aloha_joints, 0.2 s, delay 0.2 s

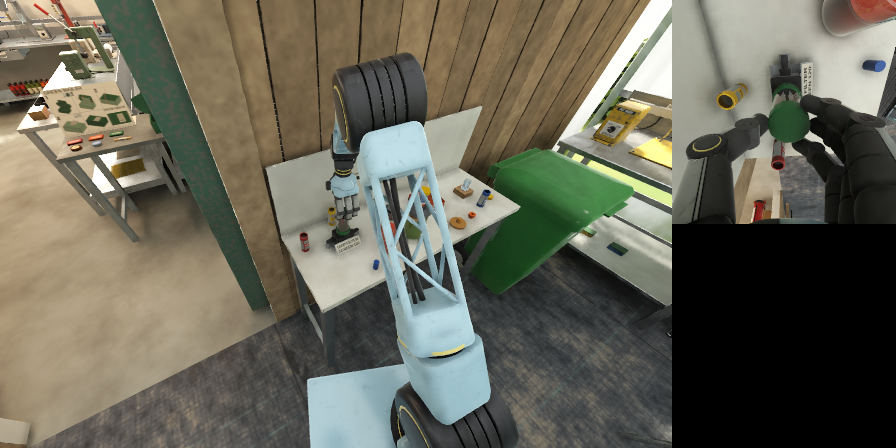R joints -15 38 -15 94 12 49 162, 769 63 181, 0 0 -100, -97 -24 0, 49, tips 0 -31 177, 30 28 179, 0 41 178, -30 23 178. Torso joints 524. Camera 20 193 877, 69 -10 -72, -14 -99 0
[-0.268, 0.671, -0.254, 1.644, 0.210, 0.852, 2.829, 0.32, 0.000, -0.031, 0.177, 0.030, 0.028, 0.179, 0.000, 0.041, 0.178, -0.030, 0.023, 0.178, 0.524]

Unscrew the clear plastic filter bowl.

[-0.167, 0.654, -0.106, 1.653, 0.087, 0.837, 2.348, 0.21, 0.000, -0.013, 0.170, 0.030, 0.017, 0.176, 0.000, 0.032, 0.176, -0.030, 0.017, 0.175, 0.523]
